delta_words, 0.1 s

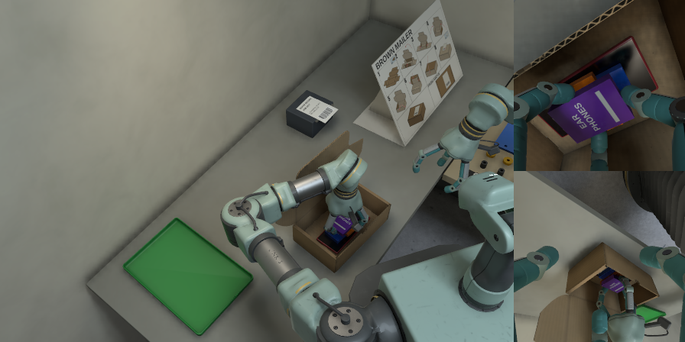R 384 1019 799, -34 94 -5, -51 -22 -83, 88, tips 0 -52 147, 45 26 147, -45 26 146. L 144 1156 745, 0 100 1, -72 0 -69, 52, tips 0 32 146, 30 -18 146, -30 -18 146. Base. Camera 1208, -6 77 63, 100 8 0

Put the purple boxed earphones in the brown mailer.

R right 0 tipaway 0 open 1t500500500i501500499m500500500 L down 2 tipaway 0 open 1t500501500i501499500m499499500 B500500500
